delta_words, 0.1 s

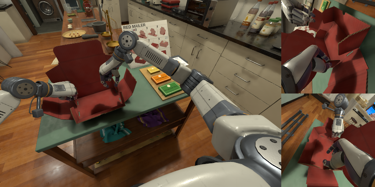R -143 373 418, 0 100 -5, -98 -1 -21, 14, tips 15 27 124, 15 67 125, 7 43 74, -9 40 66, -21 39 60. L -353 449 396, -20 91 37, -87 1 -49, 0, tips 15 -41 124, 17 -52 126, 6 -45 63, -10 -43 56, -22 -42 51. Base. Camera 1287, 0 72 69, 100 0 0

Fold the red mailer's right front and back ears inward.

R right 30 down 14 tipnear 2 cw 6 close 1t500499500i500500500m500500500l500500500 L left 2 down 8 away 1 tipnear 1t509463479i509538477r500500500l501501500 B500500500
